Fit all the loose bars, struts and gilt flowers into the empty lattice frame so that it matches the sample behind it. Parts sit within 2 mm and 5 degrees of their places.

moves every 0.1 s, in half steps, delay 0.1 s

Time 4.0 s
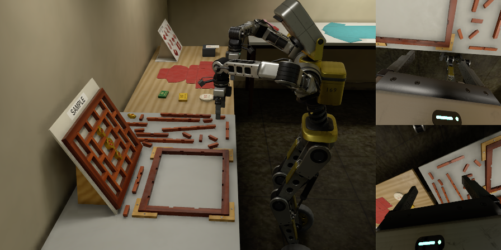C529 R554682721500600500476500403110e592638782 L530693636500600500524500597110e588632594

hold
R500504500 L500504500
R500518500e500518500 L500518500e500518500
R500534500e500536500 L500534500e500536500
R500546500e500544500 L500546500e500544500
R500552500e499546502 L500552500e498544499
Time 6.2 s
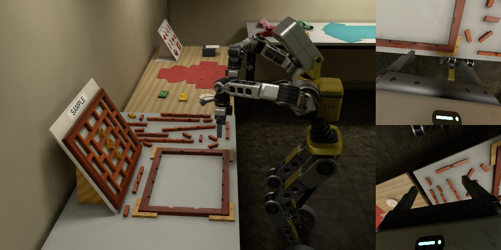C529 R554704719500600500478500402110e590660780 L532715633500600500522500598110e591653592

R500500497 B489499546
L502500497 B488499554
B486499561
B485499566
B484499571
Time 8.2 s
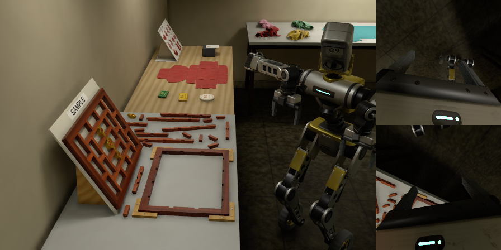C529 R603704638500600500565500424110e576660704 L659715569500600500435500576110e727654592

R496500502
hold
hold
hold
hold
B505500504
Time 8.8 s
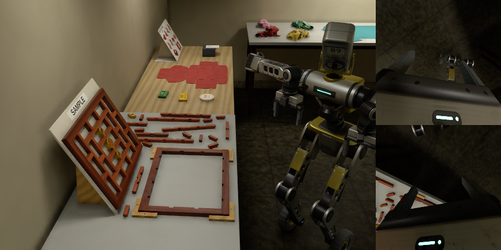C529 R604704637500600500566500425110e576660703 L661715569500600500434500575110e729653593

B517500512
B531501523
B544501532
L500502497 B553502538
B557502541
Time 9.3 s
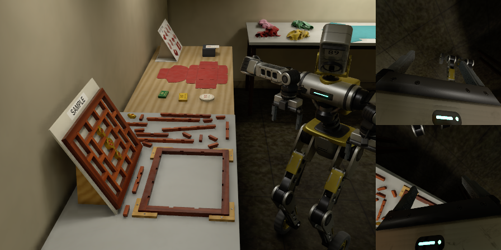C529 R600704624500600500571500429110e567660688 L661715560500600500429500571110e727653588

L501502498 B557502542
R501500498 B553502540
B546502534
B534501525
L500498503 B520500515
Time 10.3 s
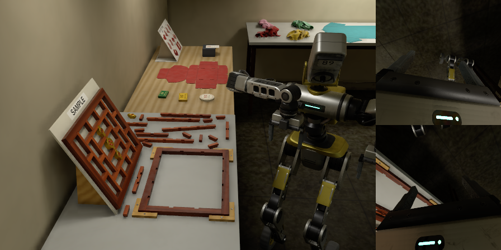C529 R591704586500600500582500443110e548660643 L662715534500600500418500557110e723653573

hold
hold
B504500495
B513500484
B525499470
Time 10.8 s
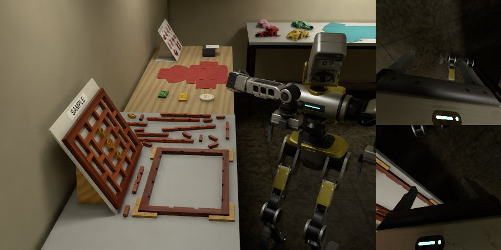C529 R590704586500600500582500442110e548660643 L660715533500600500418500558110e722653572

L495502496 B536499456
R496502499 B545498445
L496500499 B553497437
B557496431
B559496428
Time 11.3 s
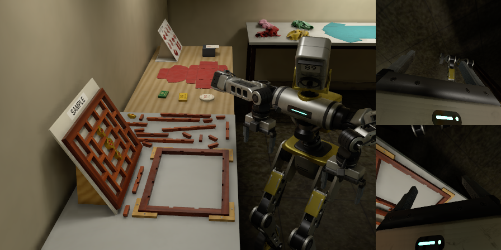C529 R559704581500600500569500427110e531660645 L618715515500600500431500573110e690653545

R499500502 B558496429
B555497433
B550497439
B542497448
B533498459
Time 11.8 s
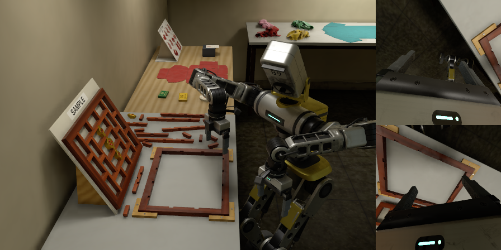C529 R519704584500600500548500412110e508660654 L559715506500600500452500588110e635653516

L504498501 B522500472
R504498498 B511500487
L506500499
hold
hold
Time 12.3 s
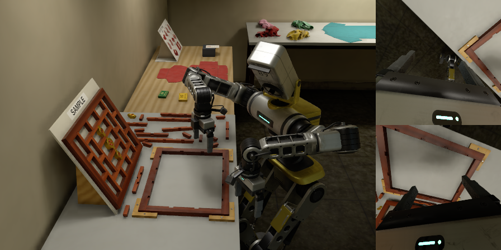C529 R509704587500600500542500409110e501660658 L544715506500600500458500591110e615653509

hold
hold
hold
R497504518500512500474
R492510537500526500460
R486516557500540500463
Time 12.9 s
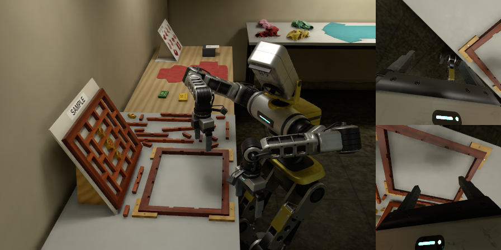C529 R509705590500600500536500407080e501660660 L544715506500600500458500591110e616653509

R482520572500550500462
R479524583500556500500
R478524587500560500500
R477524588500562500500e506508590
R477524588501562498500e513508588
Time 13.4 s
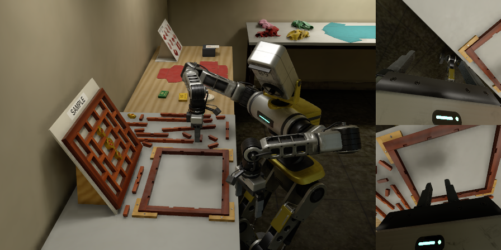C529 R503711611499600499486499401032e499662680 L544715506500600500458500591110e616653509

R478524587501560498500e517514586
R480524588501560498500e520520586
R479524590502560501500
R477524588502560501500
R478526587501562498500
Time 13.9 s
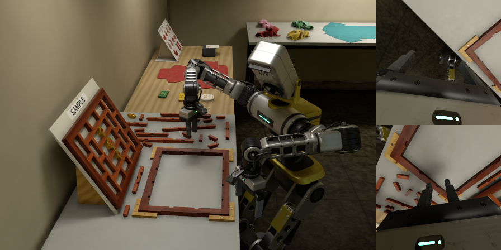C529 R497718636499600500433499425032e504667705 L544715506500600500458500591110e616653509

R478526587501562498500
R478524587502560501500
R478524587502560501500
R478524587500560500500
R479524590500560500500
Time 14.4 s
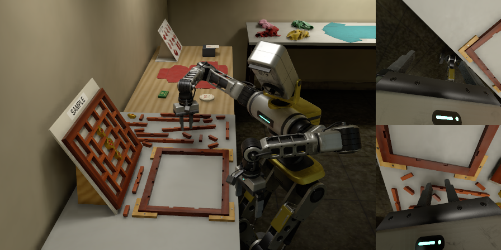C529 R491724660500600500403500475032e514677725 L544715506500600500458500591110e616653509

R479524590501562498500
R478526587503562500500
R478526587502560501500
R477524588502560501500
R477524588500560500500
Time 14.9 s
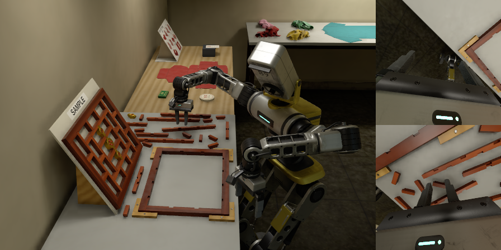C529 R485731684500600500406500533032e529689738 L544715506500600500458500591110e616653509

R478524587500560500500
R478524587502560501500e536530515 Le502500501
R478524587502562501500
R478524587502562501500
R477526588501560498500
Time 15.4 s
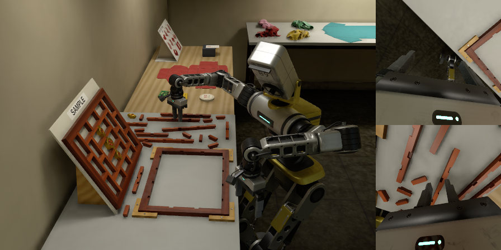C529 R479738708500600499441500580032e540697743 L544715506500600500458500591110e616653509

R477524588500560500500
R478524587502560501500
R480520578502554501500e503510500
R483514568502546501500
R486508550502534501500
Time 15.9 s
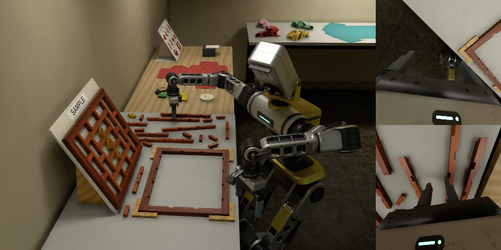C529 R473744731500600499491501600032e544699745 L544715506500600500458500591110e616653509

R492506534502524501500
R494506521500516500500
R497510513500508500500
R499510504
R500508500
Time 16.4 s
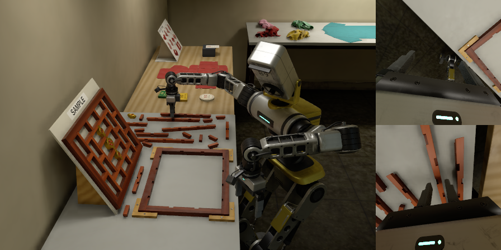C529 R471747739500600500509500600032e543699744 L544715506500600500458500591110e616653509

hold
R500502500
hold
hold
R502516501
R502532501
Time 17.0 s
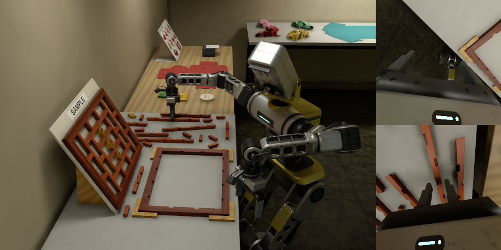C529 R471748739500600500509500600032e543699745 L544715506500600500458500591110e616653509

R500536500
R501530498
R501516498
hold
R500500500
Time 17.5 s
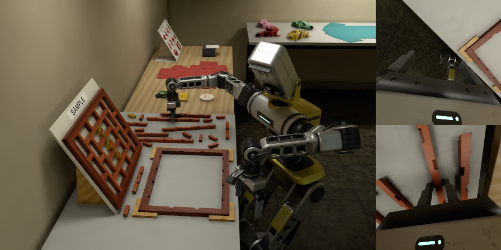C529 R472755739500600500509500600032e544699745 L544715506500600500458500591110e616653509

R500500500500502500468
hold
hold
hold
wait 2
R500476500
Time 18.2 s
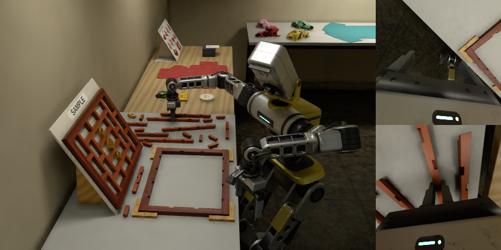C529 R472755739500600500510500600016e544699745 L544715506500600500458500591110e616653509

R500454497500498500500
R501452486500492500500
R502462471500484500500
R504478450500474500500
R508490428500464500500e492502497
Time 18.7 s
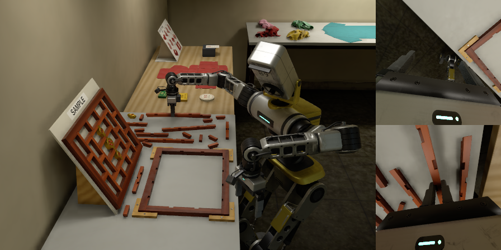C529 R472745734500600500501500600016e544698745 L544715506500600500458500591110e616653509

R508496411500456500500e488500496
R510498399500450500500
R511500395500446497500
R511500395498446499500
R512502396498446499500
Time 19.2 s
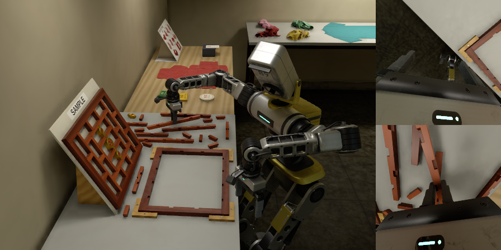C529 R475745708500600501456499590016e539696743 L544715506500600500458500591110e616653509

R512500396498446499500
R511500395500448500500
R511500395499448502500
R509500396497446500500e443466459
R509498396498446499500e439462451
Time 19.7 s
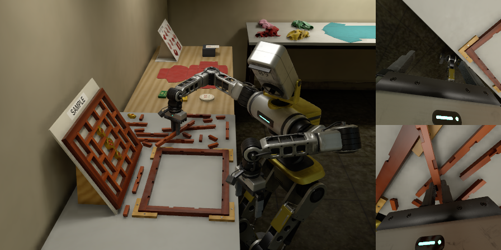C529 R478745679500600501418499557016e525688736 L544715506500600500458500591110e616653509

R511498395500448500500e438462442
R511500395498448499500e439466432
R509500396498448499500
R509498396499448502500
R511498395499446502500
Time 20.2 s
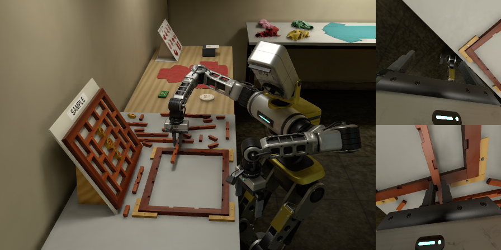C529 R481745650500600501400500509016e508679718 L544715506500600500458500591110e616653509

R511500395497446500500
R511500395498448499500e463486408
R509500396500448500500e469488403
R509498396499446502500e476494403
R511498395498446499500
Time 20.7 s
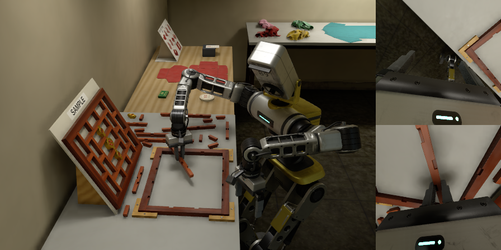C529 R484745621500600501409500459016e497675693 L544715506500600500458500591110e616653509

R511500395498448499500
R511500395499448502500
R509500396499446502500
R509500396499446502500
R509500396499448502500
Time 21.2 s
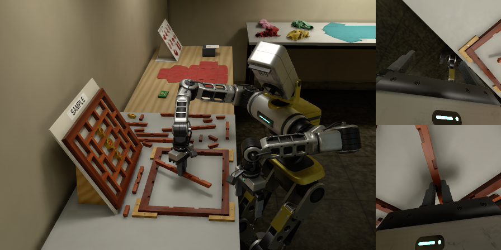C529 R487745592501600500441501419016e494677665 L544715506500600500458500591110e616653509

R510500399499448502500
R508500408500452500500
R507498419500460500500
R504498440499470502500
R502500458499478502500
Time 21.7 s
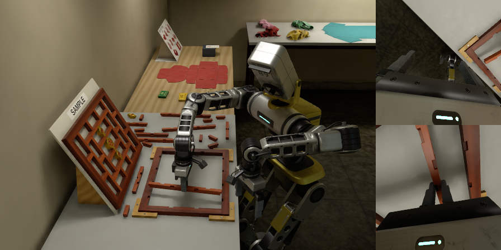C529 R490745567501600501482501402016e502683639 L544715506500600500458500591110e616653509

R501504476499486502500
R500508487
R499508494500498500500
R498506499
R499504502
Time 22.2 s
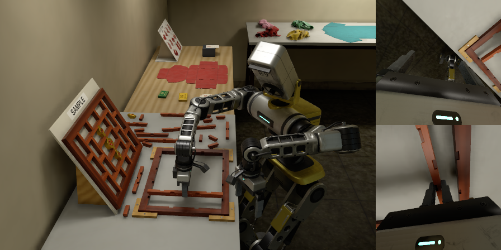C529 R490746561500600500491500400016e506685632 L544715506500600500458500591110e616653509

hold
R500502500
hold
hold
hold
R500508500
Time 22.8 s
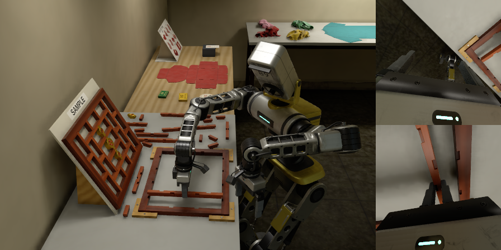C529 R490747562500600500491500400016e506685632 L544715506500600500458500591110e616653509

R501518498
R501520498
R500518500499500502500
R500518500
R499520502
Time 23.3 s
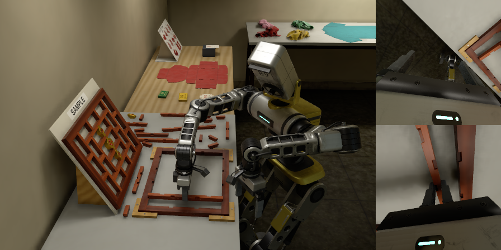C529 R490752561500600500491500400016e506687631 L544715506500600500458500591110e616653509

R498518499
R500514500
R500506500
hold
hold
R500504500500500500514
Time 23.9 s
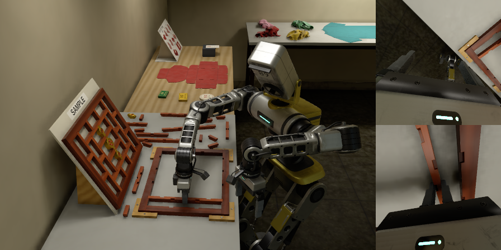C529 R490755561500600500491500400016e506689631 L544715506500600500458500591110e616653509

hold
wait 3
R500500500
hold
hold
R500476500
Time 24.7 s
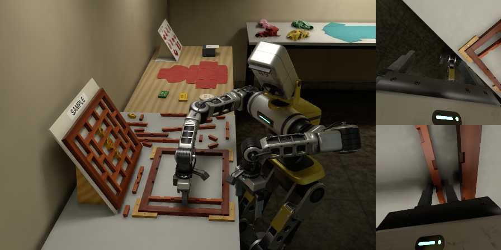C529 R490755561500600500491500400030e506690631 L544715506500600500458500591110e616653509

R500454503
R497452513
R492464529
R487478553e471472554
R482490572
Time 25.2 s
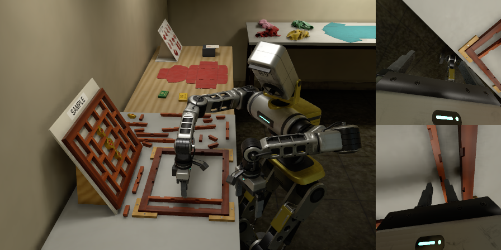C529 R489745566500600500491500400030e503684635 L544715506500600500458500591110e616653509

R479498590
R477500601501500498503
R476500606
R476500606
R476500606
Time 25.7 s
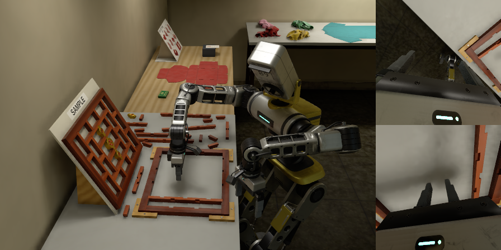C529 R483745592500600500491499400033e494680660 L544715506500600500458500591110e616653509

R475500607e499494600
R475500607e505496598
R475500604e512498595
R475500604e519500593
R476500606
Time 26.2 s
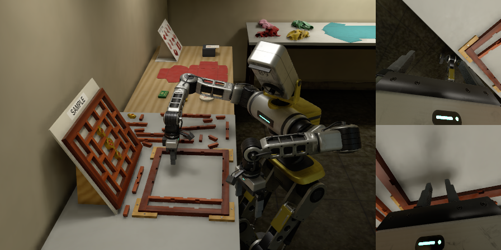C529 R476745621500600500491500400033e495679688 L544715506500600500458500591110e616653509

R476500606
R476500606
R475500604
R476500606
R476500606
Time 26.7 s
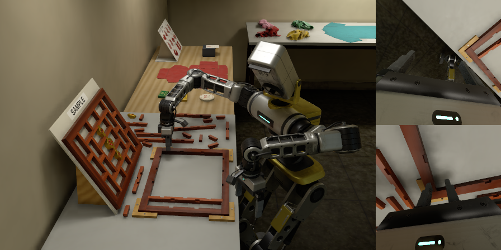C529 R469745651500600500491500400033e503682712 L544715506500600500458500591110e616653509

R475500604
R478500594e537504544
R482500579
R485502559
R490506543
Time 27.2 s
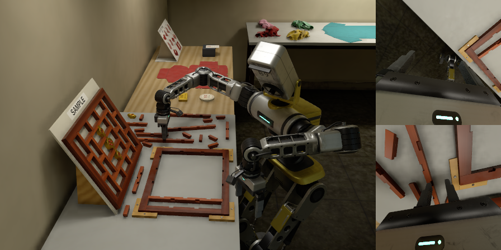C529 R464745676500600500491500400033e514685726 L544715506500600500458500591110e616653509

R494508528
R496510515
R498510506
R499508502
R500504500
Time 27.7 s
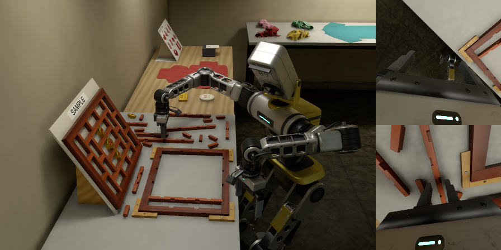C529 R462747681500600500491500400033e516686729 L544715506500600500458500591110e616653509

hold
hold
R500516500
R500534500
R500536500
R500530500
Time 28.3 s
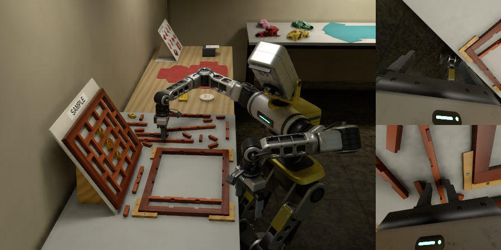C529 R462751681500600500491500400033e516687729 L544715506500600500458500591110e616653509

R500516500
R500506500
hold
R500500500500500500467
hold
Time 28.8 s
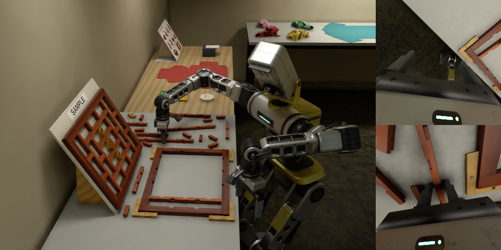C529 R462755681500600500491500400033e516688728 L544715506500600500458500591110e616653509

hold
hold
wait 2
R500476500
R501454498
R512452494
